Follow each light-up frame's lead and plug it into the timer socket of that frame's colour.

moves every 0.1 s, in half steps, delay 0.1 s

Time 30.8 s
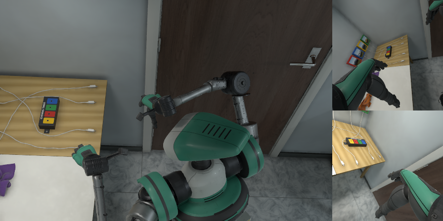C557 R503863484499600500450500587096t515488623i521606624m504606625r487607622l472604602e587833506 L453845418500600500550500413096t515512623i521394624m504394625r487393622l472396602e476857339

hold
Lm500502500
Li498500500m500519499r500511501l500502501
Li496500500m500544485r500542494l502524507
Li495500500m502556462r502564467l506554496
Lm502542456r503552448l507562468
Li498500500m502519468r502523454l504539454
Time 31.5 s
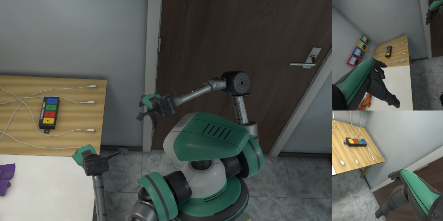C557 R503863484499600500450500587096t515488623i521606624m504606625r487607622l472604602e587833506 L453845418500600500550500413073t515512623i516395624m505452592r489456592l477449599e476857339

Lr501504475l502512462
Lm500501493
Li499501500m500500495r500501497
R515502506 L495510505501502496500t500494501i499506501r500500498l500500498
R537506517 L488524514503504492500t500489501i500511501
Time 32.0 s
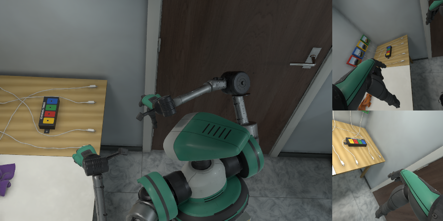C557 R504864485499600500450500587096t515488623i521606624m504606625r487607622l472604602e588833506 L452846418501600500549499413069t515511623i515397624m506456575r490460567l479461561e476858339

R557510530 L479538521504508487500t500488501i500514501
R572512538 L474548528506510483500t500487500i500513500
R587512542 L466560533507512481500t500487500i500513500
R600514548 L463568538509512478500t500487500i500512500
R606516551e614542522 L461572538511514476500t500486500i500513500
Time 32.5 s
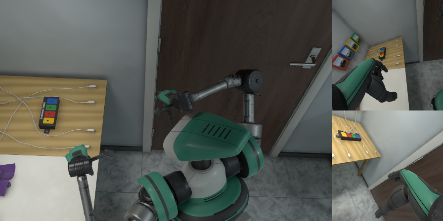C557 R524867495499600500450499587096t515488623i521606624m504606625r487607622l472604602e609841515 L445861426518598505541497409039t515491624i515418625m506456574r490460566l478461560e468866341

R609518553e617550511 L459572540510514474500t500488500i500512500
R609518553e619556499 L459574540508514475500t500490500i500511500
R607518553 L459576540509514477500t500492500i500505500
R607516553 L457574541511512476500t500493500i500505500
R607516553 L459574540511514476500t501489498i502514497m500500499r500500499l501500499
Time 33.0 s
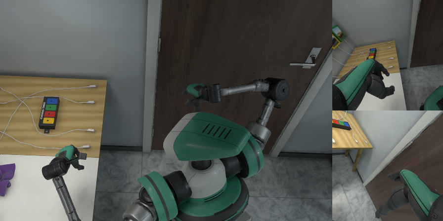C557 R554872509499600500450499587096t515488623i521606624m504606625r487607622l472604602e642857513 L435881438542590509527497404017t515476624i515431625m506457574r490460566l478461560e461871345

R600516550498500498500 L461572538509514477500t500499500i500502500m500500501r500499500l501500500
R591514545 L465566535507512479500t500493498i500507498m501500500l500500499
R580512539 L470556531508508483500t499503501i498494501m500500501r500500501l500500501
R567510533 L475548526506508485500i499496501l500501500
R554508526 L481536521504506487500l501500500
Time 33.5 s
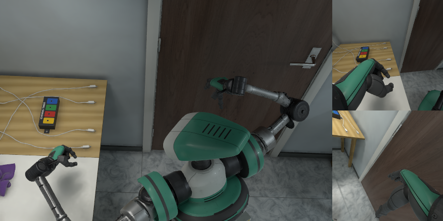C557 R578876520499600499450500587096t515488623i521606624m504606625r487607622l472604602e662873499 L427897447560580509516499401011t515472624i515435625m506456575r490460566l479461560e452875354

R541506520 L484528516503504492500
R524504513 L489518510503502495500
R511500505
L500500500500500500500
hold
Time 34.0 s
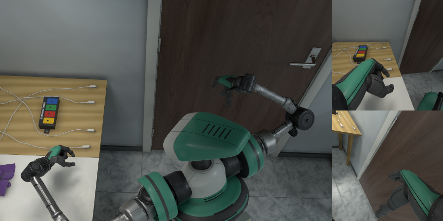C557 R584877523500600499451500587096t515488623i521606624m504606625r487607622l472604602e666877495 L425902449564577509514500401013t515473624i515434625m506456575r490460566l479461560e449877358

hold
hold
hold
R500500500 L500496498
hold
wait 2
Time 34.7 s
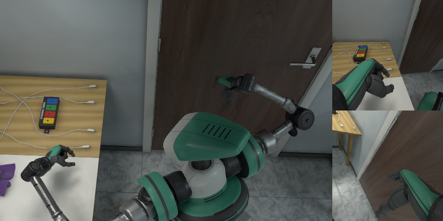C557 R584877523500600500451500587096t515488623i521606624m504606625r487607622l472604602e666877495 L425901449564577509514500401013t515473624i515434625m506456575r490460566l479461560e449877358

B502502494
B507508480
B514515463
B520521449
B523523441
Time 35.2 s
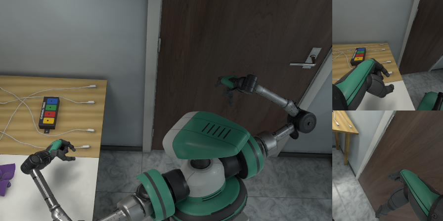C557 R588877523499600500457500591096t515488623i521606624m504606625r487607622l472604602e667877487 L424901461564577504506500400013t515473624i515434625m506456575r490460566l479461560e438877372

B523523439
B521520446
B516516459
B508509477
hold
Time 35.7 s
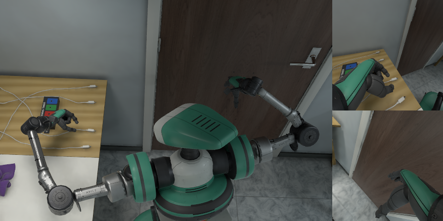C557 R595877523500600499475500597096t515488623i521606624m504606625r487607622l472604602e668877473 L423902494564577491487500401013t515473624i515434625m506456575r490460566l479461560e422877399

hold
hold
hold
hold
hold
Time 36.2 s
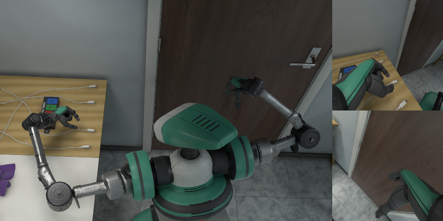C557 R596877522500600500476500597096t515488623i521606624m504606625r487607622l472604602e668877473 L423901494564577491487500401013t515473624i515434625m506456575r490460566l479461560e422877399

hold
hold
hold
L509514505
L518528510500498500500
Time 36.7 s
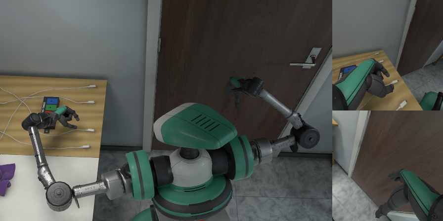C557 R596877522500600500476500597096t515488623i521606624m504606625r487607622l472604602e668877473 L424902494564577492487500401013t515473624i515434625m506456575r490460566l479461560e422877399

L524540515
L529546516500498500500
L529548518
L529546516500498500500
L526546514
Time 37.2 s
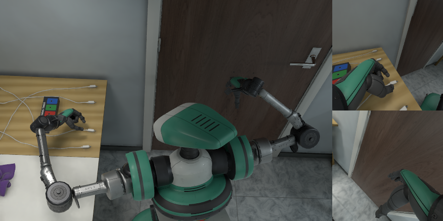C557 R596877522500600500476500597096t515488623i521606624m504606625r487607622l472604602e668877473 L431913498564577492488500401013t515473624i515434625m506456575r490460566l479461560e422877399

L520546511500498500500
L511540506
L504534501
L500524500
L500514500
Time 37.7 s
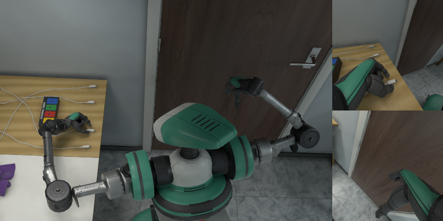C557 R596877522500600500476500597096t515488623i521606624m504606625r487607622l472604602e668877473 L434924500564577493489500401013t515473624i515434625m506456575r490460566l479461560e422877400

L500506500
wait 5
L500502500
hold
hold
hold
Lt499494500i500505500
hold
Li500506500
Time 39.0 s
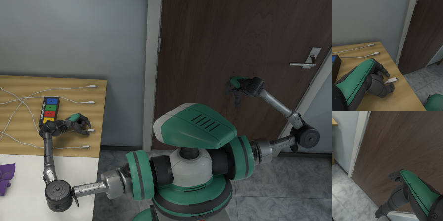C557 R596877522500600500476500597096t515488623i521606624m504606625r487607622l472604602e668877473 L434925500564577493489499401011t516472625i515435626m506456575r490460566l479461560e422877400

Lt499494500i501506500
Lt499495500i501506500
Lt499494500i501506500
Lt498497499i500503500
Lt499494498i501505498m500500499r500500499
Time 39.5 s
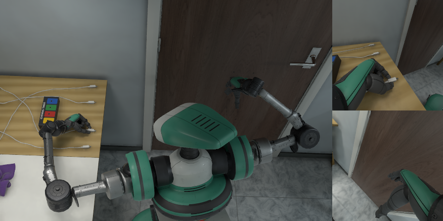C557 R596877522500600500476500597096t515488623i521606624m504606625r487607622l472604602e668877473 L434925500564577493489500401002t516466625i516442626m506457575r490460566l479461560e422877400

Lt499490496i501510496m500500497r500500497l500500498
Lt500487495i502512495l500500497
L500486500t500487496m500500497r500500497
L500458500t499491498i501507498m500500497r500500497l501500497
L493444505502498512500t500495499i501505499m500500497r500500497
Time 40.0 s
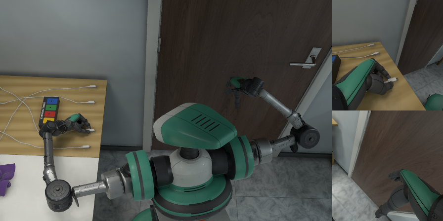C557 R596877522500600500476500597096t515488623i521606624m504606625r487607622l472604602e668877473 L434924500564577493489499401001t516465624i516443625m506456571r490460563l479461557e422877400

L482450515502498530500m500500497r500500497l500500498
L473464524503498546500i501506498m500500497r500499498l500499498
L468474531502498556500l500499499
L464476531503498560500t501494498
L462476534503496562500t501492498i501507498m500500499r499499499l500499499
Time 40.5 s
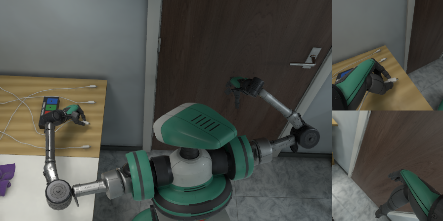C557 R596877522500600500476500597096t515488623i521606624m504606625r487607622l472604602e668877473 L427914506532595496491498400001t516466625i516443626m506456567r490459560l479460554e421877402

L462478534503496564500t501491497i501508497m500500498
L462480534503496564500t501490497i501509497m500500497r500499498l500499498
L462482534503496562500t501489497i502511496r500499498
L462484534503498562500t501488497i502512496m500499498r500499498
L462484534503498564500m500499498l500500499
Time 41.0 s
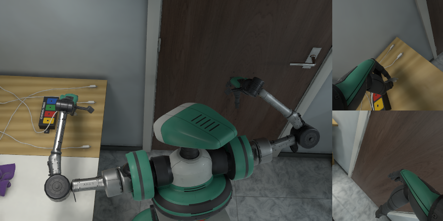C557 R596877522500600500476500597096t515488623i521606624m504606625r487607622l472604602e668877473 L414908515476597499495498400001t516465624i516443626m506456564r490458558l478459552e419880411

L462484532503496564500r500499499
L462488530503496560500r500499499
L460494530502498556500
L453506523500498544500
L443520512500498526500
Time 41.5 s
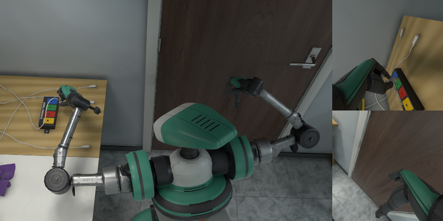C557 R596877522500600500476500597096t515488623i521606624m504606625r487607622l472604602e668877473 L402904524429571501498500400001t516465625i516443626m506455563r490457556l478459551e418884419

L442526504500500512500t501490497i501510497
L454524501t501492497i501509497
L471516498t501493497i501508497
L488506498t501495498i501506498m500500501r500500501l501500501
Li501505498m500501502r500501502
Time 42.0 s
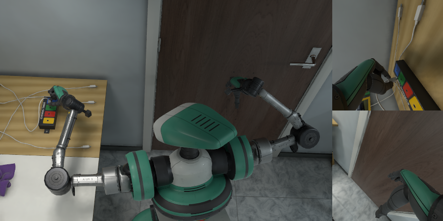C557 R596877522500600500476500597096t515488623i521606624m504606625r487607622l472604602e668877473 L390909525423564501499500400002t516466624i516443626m506455563r490457556l478459551e418884417

Lm500501503l501501502
Lr500501502
L502502500498502502500
L502506500495504505500
L500508498492504503500
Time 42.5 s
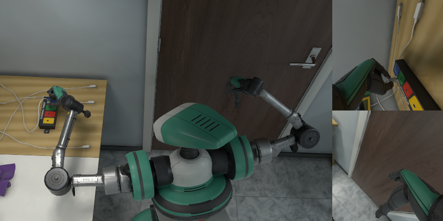C557 R596877522500600500476500597096t515488623i521606624m504606625r487607622l472604602e668877473 L390909525423563501498499400001t516466624i516443625m506456566r490458559l479460553e418884417

L500510498
L500510500
L500510500
L500508500
L500506498
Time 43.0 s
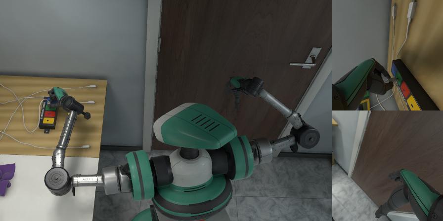C557 R596877522499600500476500597096t515488623i521606624m504606625r487607622l472604602e668877473 L390911525422563501496496400001t516466624i516443625m506456566r490458559l479460553e418884417

Lt502493499i501507498
L498504498500500500500t502492498i501509497m500500499r500499499l500499499
Lt502491498i501510497r500499498
Lt502490497i502511497m500499498
L500504500t502488496i502512496m500499498r499499498l500499499
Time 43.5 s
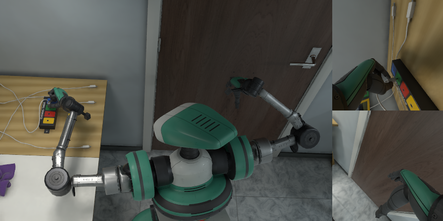C557 R596877522499600500476500597096t515488623i521606624m504606625r487607622l472604602e668877473 L390911525422562501496496400001t516465624i516443625m506456565r490458558l479459552e418884417

L500506500t503481493i503519492m500500499
L498508498t505471487i506528485
L497510496t505470487i506529485
L495512497i506529485m500500499
L495516497t505470486
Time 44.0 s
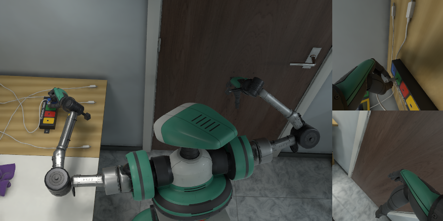C557 R596877522499600500476500597096t515488623i521606624m504606625r487607622l472604602e668877473 L390912525422562501496497400000t516464624i516444625m506456564r489457557l478458552e418884416

L495520495r500500499l500500499
L495520493
L495524493
L493526493
L493528493
